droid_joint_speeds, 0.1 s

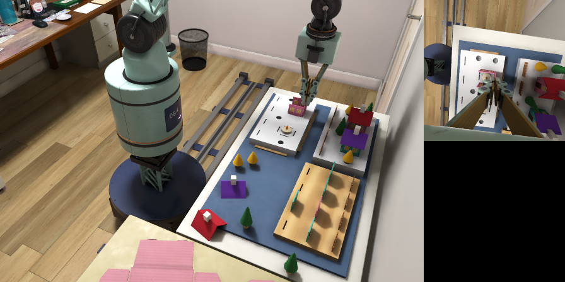R joints -8 28 123 0 29 -83, 638 87 904, 0 0 -100, 100 1 0, 1. Torso joints 51. Camera 808 -1013 1629, -33 68 -66, 90 44 0

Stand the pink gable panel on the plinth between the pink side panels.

[0.00, 0.00, 0.00, 0.00, -0.01, 0.00, 1.00, -0.001]
